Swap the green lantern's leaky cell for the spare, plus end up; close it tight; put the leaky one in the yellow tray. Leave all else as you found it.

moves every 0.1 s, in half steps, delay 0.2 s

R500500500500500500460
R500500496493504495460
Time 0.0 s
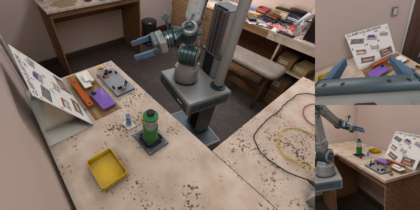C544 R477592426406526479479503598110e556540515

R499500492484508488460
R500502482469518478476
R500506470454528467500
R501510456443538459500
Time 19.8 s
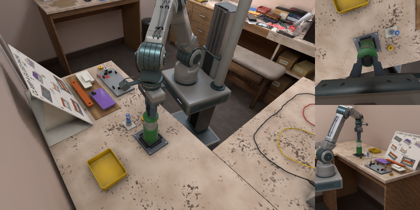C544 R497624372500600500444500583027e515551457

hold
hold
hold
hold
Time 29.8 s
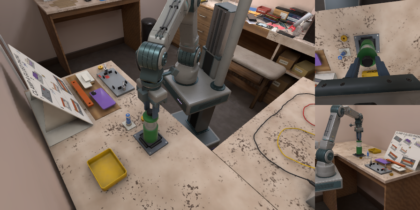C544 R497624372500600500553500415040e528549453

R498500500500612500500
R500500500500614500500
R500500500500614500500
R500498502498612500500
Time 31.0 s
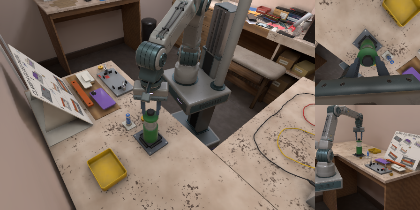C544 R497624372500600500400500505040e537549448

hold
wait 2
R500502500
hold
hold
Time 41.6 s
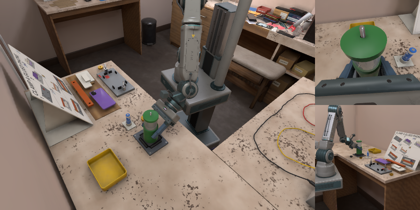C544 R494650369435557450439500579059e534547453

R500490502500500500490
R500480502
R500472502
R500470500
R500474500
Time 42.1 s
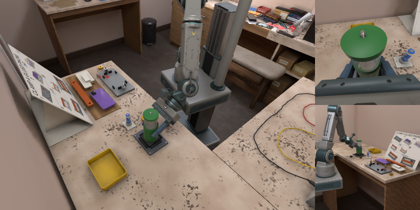C544 R494648369435557450439500579059e534547455

R500484500
R500492500
hold
hold
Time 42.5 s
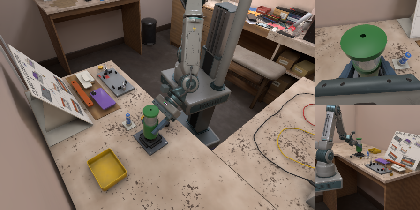C544 R494643369435557450439500579059e536545458

R500490500
R500478500
R500456502
R500438502
R500418500
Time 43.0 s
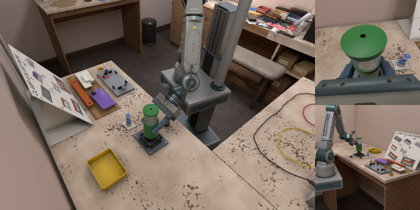C544 R494641369435557450439500579059e536544460

R500406500
R500402500
R500402496
R500410482500498500500
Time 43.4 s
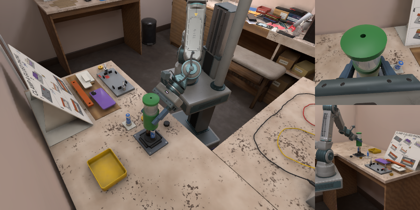C544 R494626369435557450439500579059e540541469

R502424466
R503452445500496500500
R505480429498496500500
R506514421498496500500
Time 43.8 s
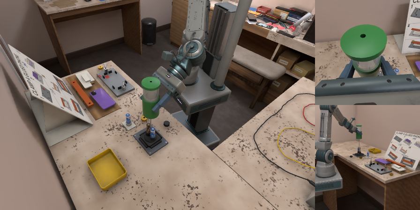C544 R494608366435558450438500579059e542539476

R508540418500494500500
R509560422
R508572431498496500500
R509580440498496500500
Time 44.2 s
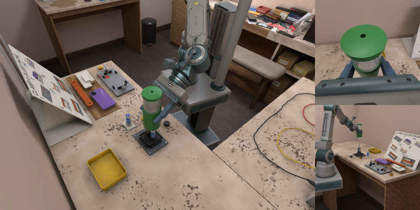C544 R496609351437558448436500577059e538543463

R508586451498496500500
R509592461500496500500
R511594471
R508590481500498500500
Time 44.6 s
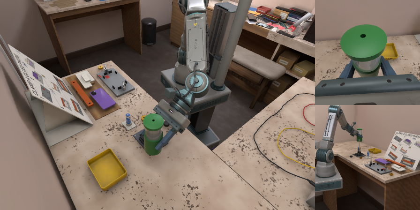C544 R497625338438558446434500575059e534550447

R505586489
R504574498500498500500
R502562500
R500544502
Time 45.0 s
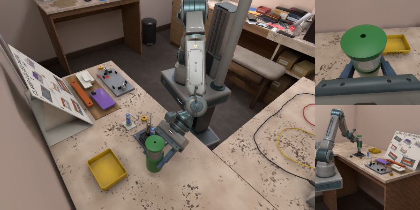C544 R499644333439558445433500574059e534558436

R500530502
R500516502
R500506500
R500502500
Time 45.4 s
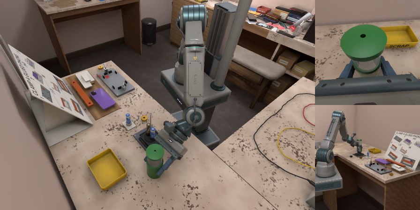C544 R499654333440558445433500574059e533562431

hold
hold
R500500500500500500525
hold
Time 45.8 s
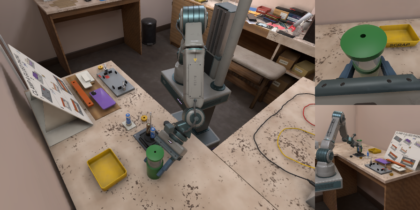C544 R499655333440558445433500574059e533562431

hold
hold
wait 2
R507494507
R516486514
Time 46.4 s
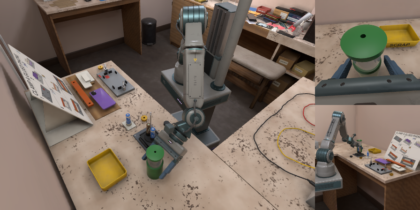C544 R499655333440558445433500574084e533562431

R529472527
R537458536500498500500
R537442538500490500500
R530428535502482498500
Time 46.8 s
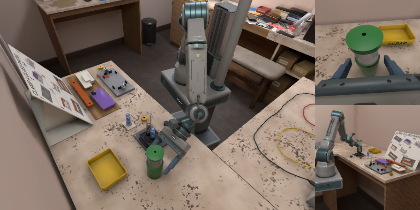C544 R503652337440558445433500574084e535560434

R513414537506466497500
R497406541505454495500
R482424549505454495500
R476452551506458497500
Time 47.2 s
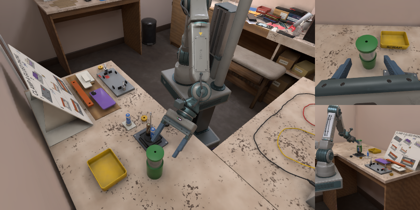C544 R508636344451559436421499561084e537549448

R474470552508460497500
R475476545504464498500e510484553
R477486541502472498500e508490535
R482502536504476500500
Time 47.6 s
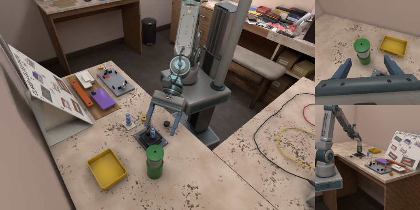C544 R503626355473563427406500535084e537542468

R479506541506476499500
R477502541504476500500
R477506545504472500500
R468522564506456499500
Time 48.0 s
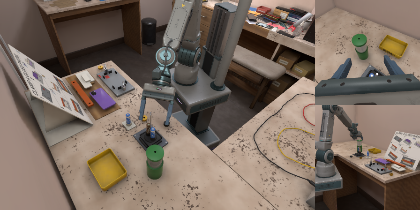C544 R499625362486565425402500518084e537540474

R460536581508442499500
R463554579510434501500
R477560561508436501500
R490554535506452501500
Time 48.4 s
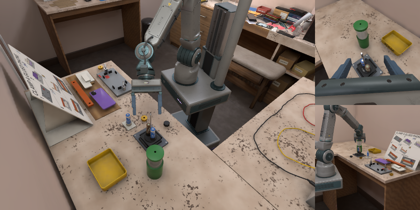C544 R493630376510568427401500485084e533540476

R500538516504470500500
R504518503
hold
hold
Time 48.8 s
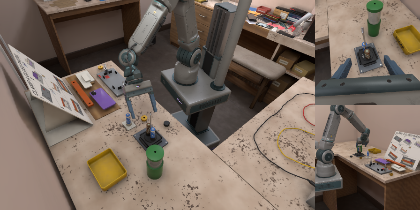C544 R491640382531570436410500456084e523544469

R501506494500500500460
R505514487500500500460
R511524478500500500460
R515530472
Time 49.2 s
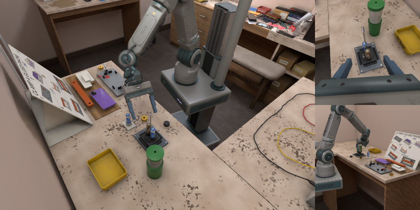C544 R491641382531570436410500456066e522544468

R516534468
R514534468
R511526476
R508518483
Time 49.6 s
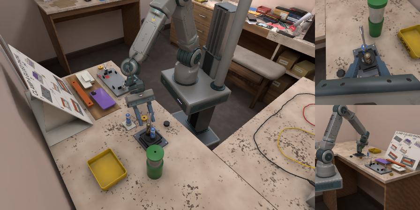C544 R494647376531571436410500456042e520546464

R505508491
R502504498
hold
hold
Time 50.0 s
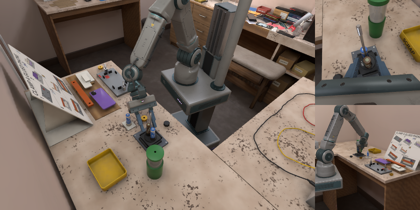C544 R496650373531571436410500456042e518548460

R500500500500500500460
R500500500500500500460
R500500500500500500473
hold
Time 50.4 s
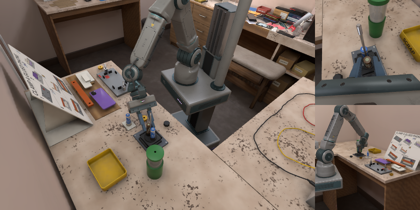C544 R496650373531570436410500456016e518548460

R500498500
R500490500
R498480500
R498464502
R496450502
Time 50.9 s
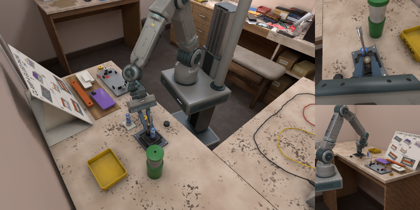C544 R496649373531571436410500456016e518548460

R489436509
R480430515
R460434521505508491500
R444444521512520480500
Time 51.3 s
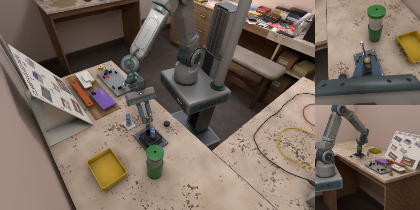C544 R494638374531571436410500456016e522545465

R437462510522540463500
R441480495528556450500
R447494478533564444500
R450502468537568441500
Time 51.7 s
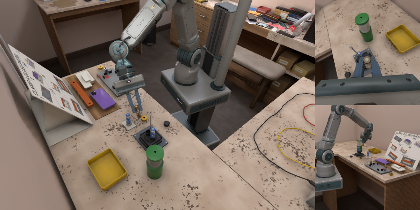C544 R483628377532572438405521476016e522544467

R453508459539572441500
R456512451537574441500
R459518445537574443500
R459522441537572443500
